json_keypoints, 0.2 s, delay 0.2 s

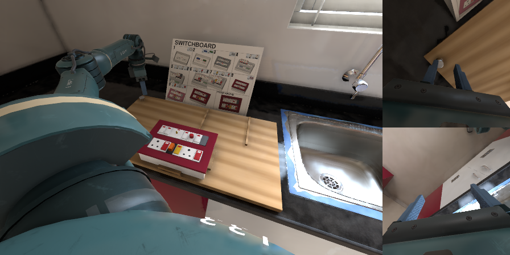R 389 -545 301, 0 0 -100, 0 100 0, 110. L 373 716 81, 0 0 -100, -38 -93 0, 38. Base. Head 47 43. Camera 85 61 469, 49 54 -69, 74 -68 0
{"right": {"points": [389.3, -545.1, 421.3, 389.5, -610.2, 301.4, 389.3, -480.2, 301.3]}, "left": {"points": [372.0, 715.6, 201.2, 361.7, 689.0, 81.2, 383.4, 742.2, 81.3]}, "base": [0.0, 0.0, 0.000], "head": [0.828, 0.757]}

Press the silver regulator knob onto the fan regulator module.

{"right": {"points": [389.7, -545.6, 420.6, 389.8, -610.7, 300.6, 389.6, -480.7, 300.6]}, "left": {"points": [372.5, 715.0, 201.4, 362.2, 688.4, 81.4, 383.9, 741.7, 81.5]}, "base": [-12.1, 25.9, 0.000], "head": [0.825, 0.756]}
